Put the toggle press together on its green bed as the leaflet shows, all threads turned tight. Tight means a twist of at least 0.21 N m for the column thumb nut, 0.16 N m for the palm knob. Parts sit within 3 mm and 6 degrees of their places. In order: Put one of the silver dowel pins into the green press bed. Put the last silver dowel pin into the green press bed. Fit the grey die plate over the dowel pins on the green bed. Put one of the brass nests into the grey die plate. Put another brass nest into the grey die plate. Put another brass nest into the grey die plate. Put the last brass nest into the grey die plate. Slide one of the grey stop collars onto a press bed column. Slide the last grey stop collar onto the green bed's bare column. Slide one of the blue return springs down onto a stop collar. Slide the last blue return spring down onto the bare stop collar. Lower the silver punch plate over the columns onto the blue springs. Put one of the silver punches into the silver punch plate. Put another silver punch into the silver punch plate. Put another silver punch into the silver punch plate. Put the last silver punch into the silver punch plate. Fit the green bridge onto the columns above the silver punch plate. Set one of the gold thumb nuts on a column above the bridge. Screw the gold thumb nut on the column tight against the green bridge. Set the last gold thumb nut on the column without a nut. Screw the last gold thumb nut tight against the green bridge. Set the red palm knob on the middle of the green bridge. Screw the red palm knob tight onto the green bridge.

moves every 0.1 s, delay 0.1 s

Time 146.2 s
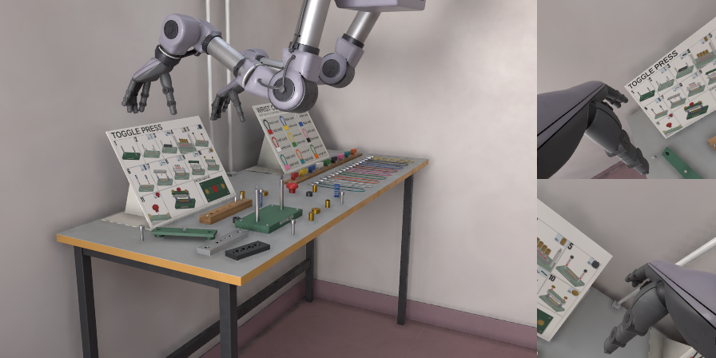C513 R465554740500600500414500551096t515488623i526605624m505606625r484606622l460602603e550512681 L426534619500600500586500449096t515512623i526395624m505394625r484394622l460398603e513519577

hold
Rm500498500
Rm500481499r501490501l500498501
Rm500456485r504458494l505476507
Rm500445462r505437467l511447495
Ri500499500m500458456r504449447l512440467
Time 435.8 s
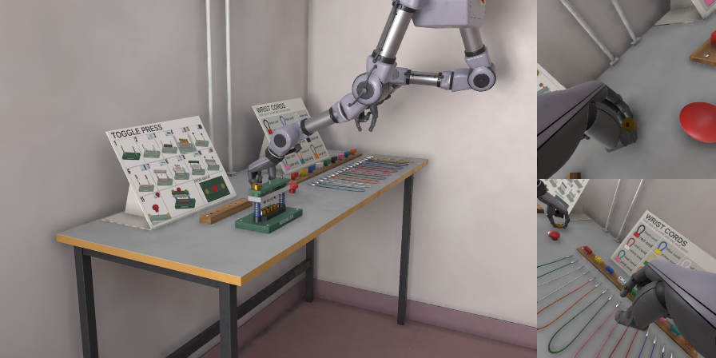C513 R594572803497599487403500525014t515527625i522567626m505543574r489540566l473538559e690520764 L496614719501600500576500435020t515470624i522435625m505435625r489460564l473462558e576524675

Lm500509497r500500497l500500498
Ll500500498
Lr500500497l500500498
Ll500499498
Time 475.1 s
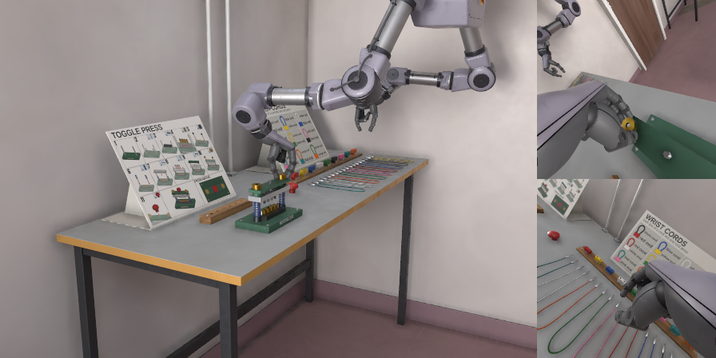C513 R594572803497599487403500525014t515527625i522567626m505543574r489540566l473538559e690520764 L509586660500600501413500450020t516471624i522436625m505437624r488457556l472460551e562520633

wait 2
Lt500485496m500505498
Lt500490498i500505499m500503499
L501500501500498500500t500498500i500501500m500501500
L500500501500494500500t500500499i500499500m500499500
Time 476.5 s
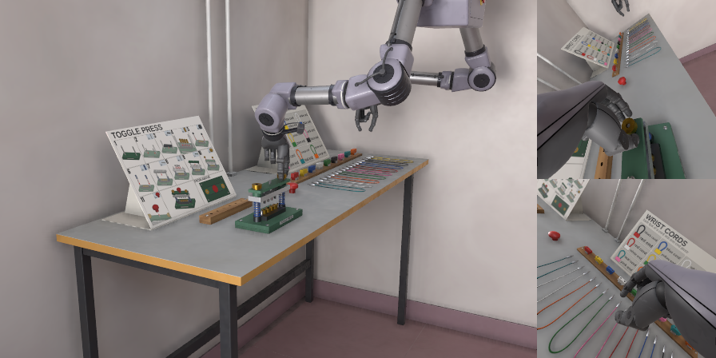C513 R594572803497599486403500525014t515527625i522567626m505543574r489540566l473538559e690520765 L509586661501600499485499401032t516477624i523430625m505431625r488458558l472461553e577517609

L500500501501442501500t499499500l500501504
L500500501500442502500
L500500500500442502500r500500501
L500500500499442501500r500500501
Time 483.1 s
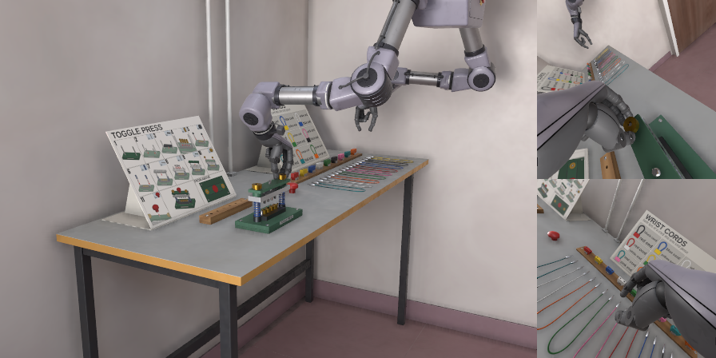C513 R594572804497599487403500525014t515527625i522567626m505543574r489540566l473538559e690520764 L509586661500600500441500420018t511471624i522436625m505440624r488457555l472460551e566519622

L502500498500496500500i500498500m500501500
L502500498500493500500t502499500i500498500m500500499
L502500499500487499500t501501500i500496500m500498499
L501500499500481499500t503505500i501494500m500491500r500501503l500501502
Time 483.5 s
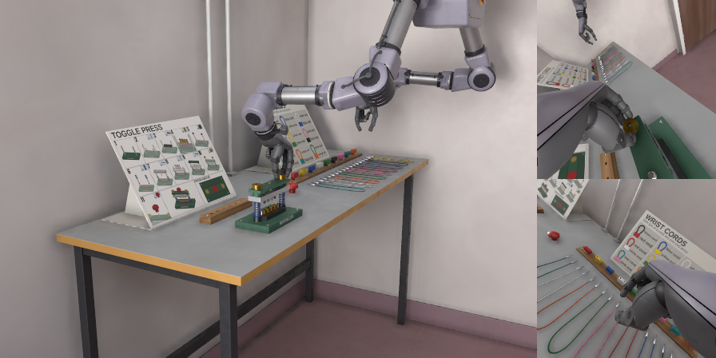C513 R594572804497599487403500525014t515527625i522567626m505543574r489540566l473538559e690520764 L509586661500600500446500416021t511473624i522434625m505440625r488457555l472460551e568519620

L501500499500474500500t504507500i501494500m500487500r500503506l501502505
L500500500500469500500t504506500i500497500m500490501r500503506l501502506
L500500500500466500500t502502500m500496501r500502506l500501505
L499500500500468501500t500499500r500500505l500500504
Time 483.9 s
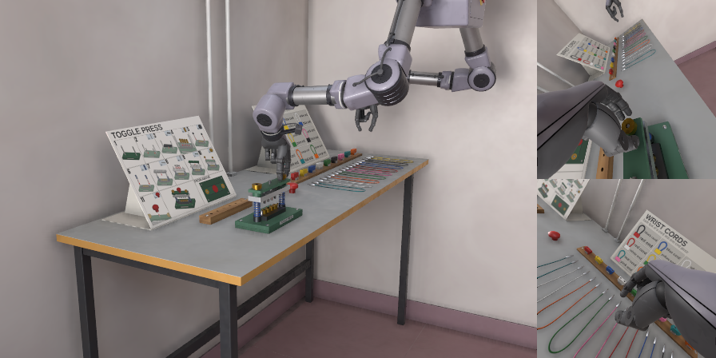C513 R594572803497599487403500525014t515527625i522567626m505543574r489540566l473538559e690520764 L510586661501600500478500402037t515480624i523428625m505428625r489459561l473462555e574517612

L500500500501480501500m500501500l500500502
Lr500500502
Lt500499500
L500499500500500500500
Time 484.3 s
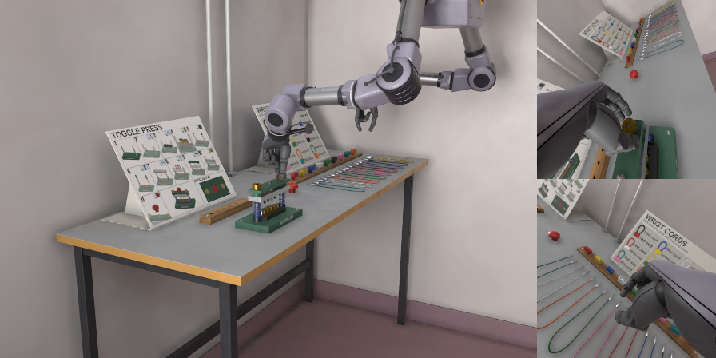C513 R594572803497599487403500525014t515527625i522567626m505543574r489540566l473538559e690520764 L509586661500600500508500400036t515479624i523428625m505428625r489460566l473462559e580516607

hold
L500500500
Lt500499500i500502500m500502500l500500501
Lt500495500i499506500m500505500
Lt500492500m500508500
L500500500500501500500t500491500i499506500m500505500
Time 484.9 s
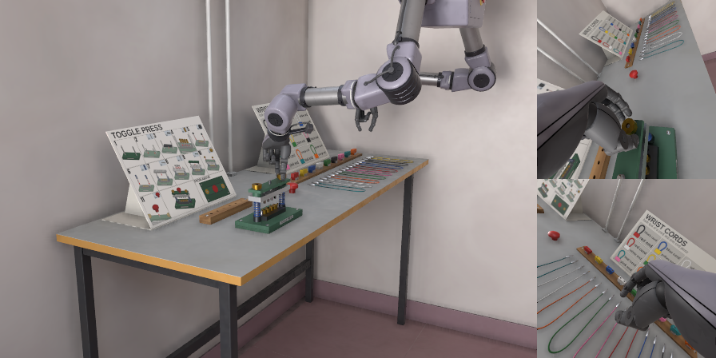C513 R594572803497599487403500525014t515527625i522567626m505543574r489540566l473538559e690520764 L509586661500600500508500400032t515477624i523430626m505430625r489460566l473462560e580516607

Lt500501500i499506500m500505500
L499501501500502500500t500498499i500502499m500501499
L499501501500502500500t501486496i500506498m500506498r500500498l500500498
L500501500500502500500t503473491i499510496m500510495r500500497
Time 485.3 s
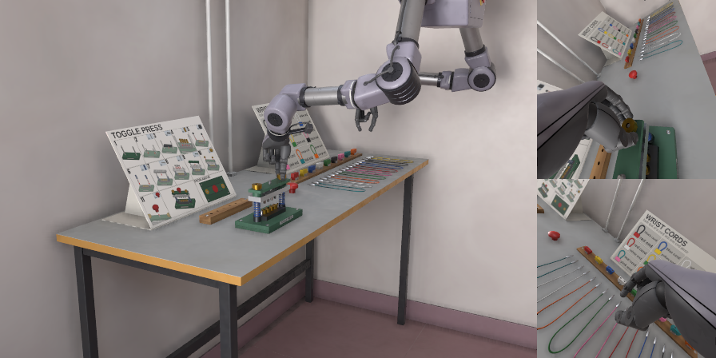C513 R594572803497599487403500525014t515527625i522567626m505543574r489540566l473538559e690520764 L509586661500600500506500400023t515474624i522436626m505436625r489460566l473462560e580516607

L500501500500503500500t503469489i499513496m500512495l500500497
L500501501500507500500i499513495r500500497
L500500501500511500500t503471489i499515495m500512495r500500497l500500498
L500500501500515500500l500500498
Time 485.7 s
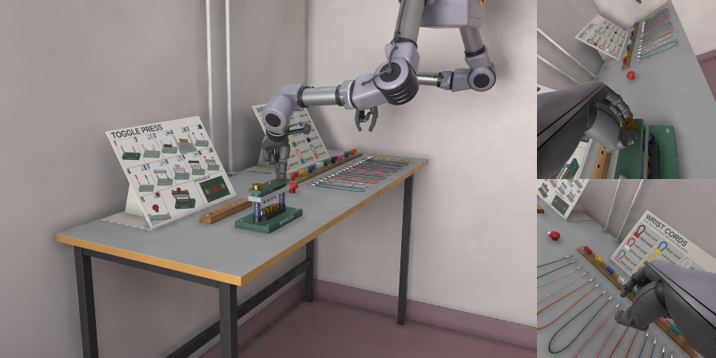C513 R594572803497599487403500525014t515527625i522567626m505543574r489540566l473538559e690520764 L509586660500600500500500400018t515471624i522436625m505438624r489460563l473462557e578516608

L501501501500517500500r500500497l500500498
L501501501500519500500t501472489i499515495m500510495l500500498
L501500501500519500500t499473490m500509496r500499497l500499498
L502501501500518499500t497474490i499514495l500499498
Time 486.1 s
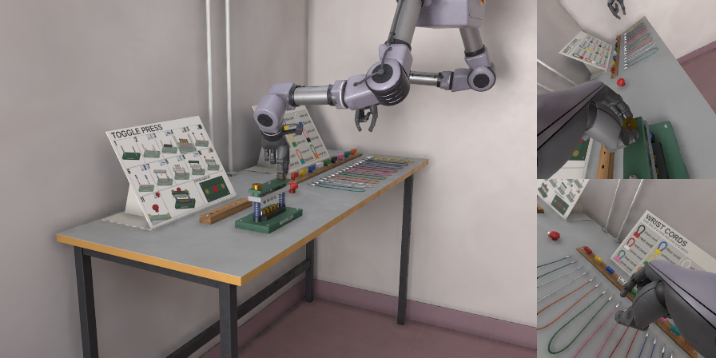C513 R594572803497599487403500525014t515527625i522567626m505543574r489540566l473538559e690520764 L509586661500600500477500403018t519470624i522436625m505439624r489460559l473462555e574517612

L502501501500515499500t496475491m500508497r500499498l500499498
L502500500500509499500i499514496r500499499l500499498
Lt495476491m500507497r500499499
hold
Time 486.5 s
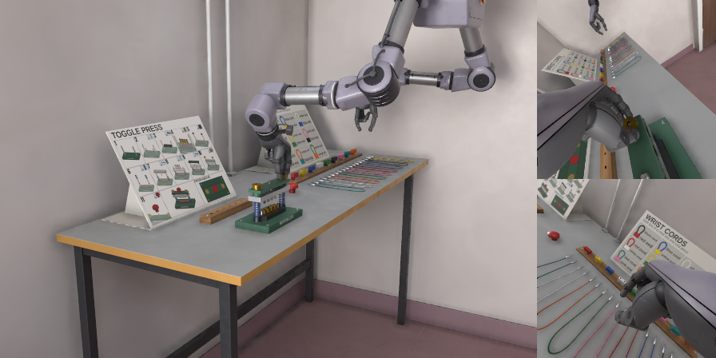C513 R594572803497599487403500525014t515527625i522567626m505543574r489540566l473538559e690520764 L509586661500600500458500409018t519471624i522436625m505440624r488459557l472461552e570518617

L503501500500501500500t494477492r500499499l500499499
Lt494478492i499513495m500506497
L503501500500502500500t494479493i499513496
L503501500500507500500t494479493i499512496
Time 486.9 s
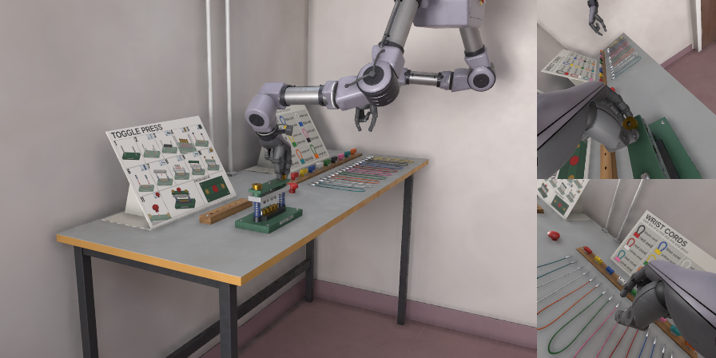C513 R594572803497599487403500525014t515527625i522567626m505543574r489540566l473538559e690520764 L509586661500600500458500409018t518471624i522436625m505440624r488457556l472460551e570518617

L503501500500512500500
L503501500500514499500t494478492
L502501500500514499500t494477492i499512496
L500501501500509500500t496476492m500511496
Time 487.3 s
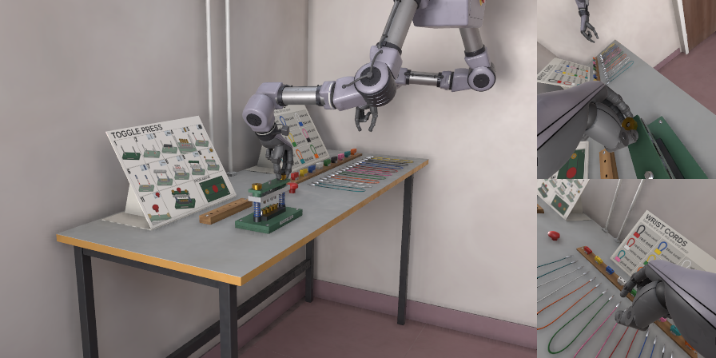C513 R594572803497599487403500525014t515527625i522567626m505543574r489540566l473538559e690520764 L510586660500600500446500416019t516471624i522437625m505438624r488457556l472460551e568519620

Lt496476491m500511495
Li499512496
L500501502500501500500
Lt497482494i500509497m500509496
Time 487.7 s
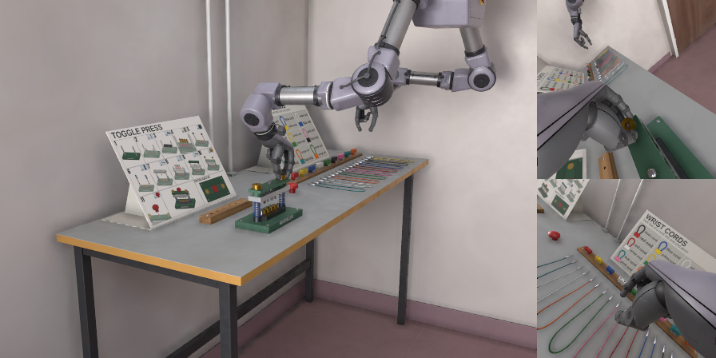C513 R594572803497599487403500525014t515527625i522567626m505543574r489540566l473538559e690520764 L510586660500600500440500420018t516471624i522437625m505437624r488457556l472460551e567519622

L500500502t499494498i500503499m500503499
Lt500501500i500499500m500499500
L500499501500501500500
L500498501t499500500i500499500m500498500
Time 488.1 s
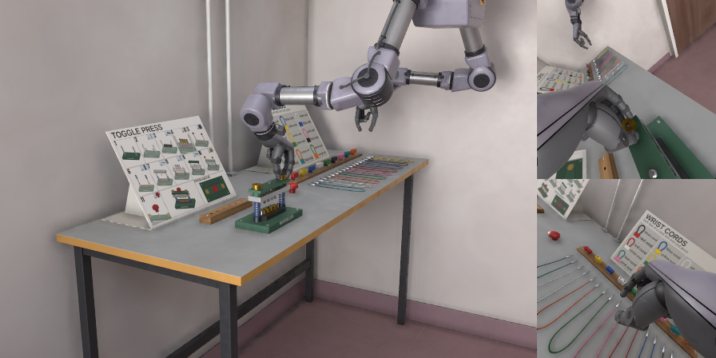C513 R594572803497599487403500525014t515527625i522567626m505543574r489540566l473538559e690520764 L510586660500600500440500420020t517472624i522437625m505437624r488457556l472460551e566519622

L499496501t499500500i500499500
L499494501t499501499i500497500m500497500
L500491500t498505499i501493500m500493500r500501503l500501502
L502489502t498509500i501490501m500490501r500501505l501502505
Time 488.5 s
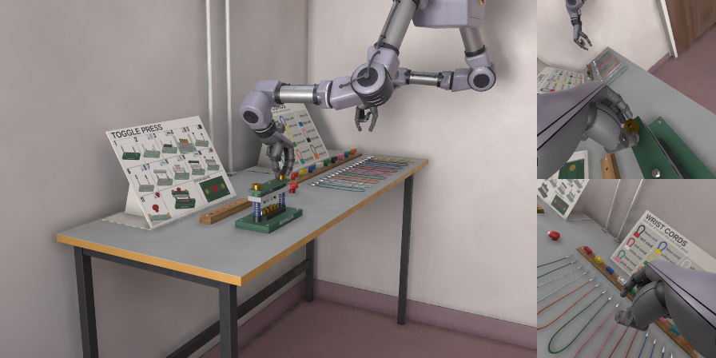C513 R594572803497599487403500525014t515527625i522567626m505543574r489540566l473538559e690520764 L509584661500600500439500420026t516475624i522434625m505434624r488457556l472460551e566519622

L505489510500498500500t499511501i501488501m500488501r500501506l501502506
L509491523500496500500t500509500i501490500m500490500r500501506l500502506
L511502537500492500500t500505500m500493500r500501505
L510513549500488500500m500497500r500501504
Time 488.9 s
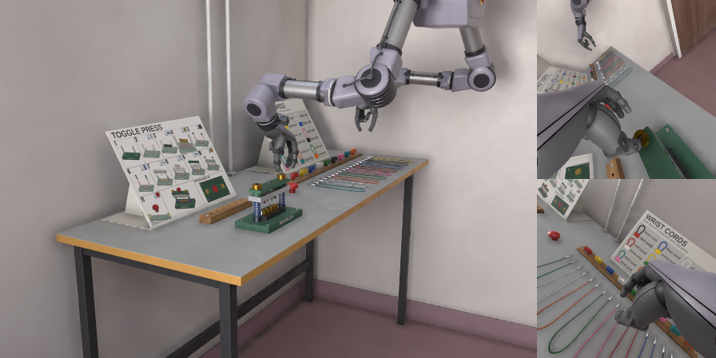C513 R594572803497599487403500525014t515527625i522567626m505543574r489540566l473538559e690520764 L512580667500600500443500418050t515486624i523421625m505421625r489459563l473462558e569520621

L507519554500486500500l500500501
L505520554500485500500l500500501
L505520552500484500500
L505521553500483501500
